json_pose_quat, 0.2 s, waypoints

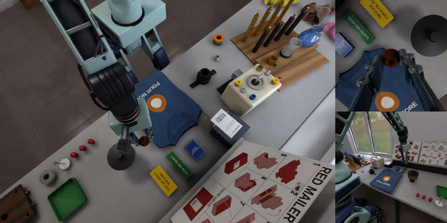R 499 -310 216, 16 -9 -98, -47 -88 1, 33. Base. Camera 651 -308 759, -29 22 -93, 68 73 -4
{"arm": {"position": [0.499, -0.310, 0.216], "rotation": [0.026, 0.967, -0.238, 0.088], "gripper": 0.033}, "base": [0.000, 0.000, 0.000]}

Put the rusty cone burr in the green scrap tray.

{"arm": {"position": [0.486, -0.360, 0.203], "rotation": [0.032, 0.956, -0.276, 0.097], "gripper": 0.025}}
